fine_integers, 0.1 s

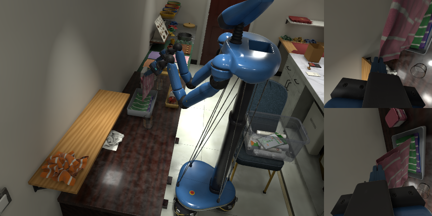R 606 -259 393, 75 1 -66, -66 0 -75, 2. L 608 0 395, 76 1 -66, -66 0 -76, 2. Base. Camera 114 1576 1247, 18 -80 -57, -96 -27 7
60609,-25921,39270,-17137,17137,-7663,239,60817,-40,39460,-17097,17121,-7737,241,0,0,0

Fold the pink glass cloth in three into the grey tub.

60693,-25428,39336,-17157,17160,-7716,229,60896,463,39426,-17118,17136,-7793,270,-120,-850,-185
